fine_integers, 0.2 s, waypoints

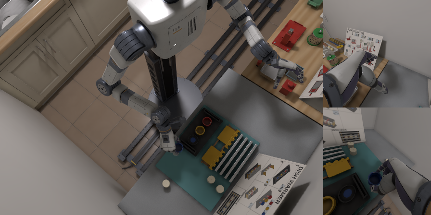R 424 -286 103, 25 24 -94, 73 -68 2, 27, tips 15 17 124, 15 74 125, 6 43 64, -10 42 57, -21 41 52. L 535 287 260, 59 -20 -78, -45 -89 -11, 96, tips 15 12 123, 21 -106 124, 4 -106 125, -13 -107 122, -28 -104 102. Base. Camera 650 -416 1421, -32 14 -94, 61 79 -9
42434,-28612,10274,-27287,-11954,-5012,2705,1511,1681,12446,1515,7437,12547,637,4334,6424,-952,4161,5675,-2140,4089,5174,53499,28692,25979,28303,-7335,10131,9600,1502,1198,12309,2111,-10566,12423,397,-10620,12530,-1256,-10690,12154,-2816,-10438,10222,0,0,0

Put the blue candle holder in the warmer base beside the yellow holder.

42916,-19800,8597,-25603,-15389,-3568,1268,1682,3520,12126,1711,5651,12151,635,4383,6341,-959,4126,5721,-2104,4090,5180,53450,28679,26022,28271,-7391,10114,9600,1500,1195,12309,2112,-10563,12424,397,-10617,12531,-1257,-10692,12153,-2816,-10436,10223,-2,7,0
